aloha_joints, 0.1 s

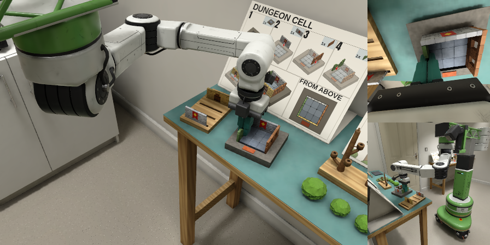R joints -39 79 91 107 -79 -92 99, 737 -115 39, 0 0 -100, 23 -97 0, 6. Torso joints 346. Camera 140 -515 675, 51 56 -66, 74 -68 -1
[-0.678, 1.383, 1.586, 1.861, -1.384, -1.613, 1.729, 0.06, 0.346]

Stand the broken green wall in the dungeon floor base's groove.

[-0.677, 1.379, 1.589, 1.857, -1.381, -1.611, 1.732, 0.27, 0.346]
